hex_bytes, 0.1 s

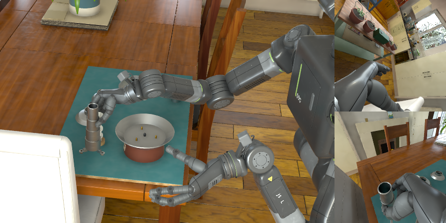R -166 1001 1436, -52 74 -42, -62 0 78, 21, tips 14 20 124, 16 68 126, 6 44 63, -10 42 57, -22 42 51. L 43 828 990, -95 1 31, 28 -41 87, 96, tips 15 12 123, 21 -106 124, 4 -106 125, -13 -107 122, -28 -104 102. Base. Camera 1958, 4 55 83, 100 -6 0

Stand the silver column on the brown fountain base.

8167D66FA8447FE7B5EFF8008008008008008008008008007F480E7F4800800800800800800800800800000800800800800800800800800800800800800800800800800800800
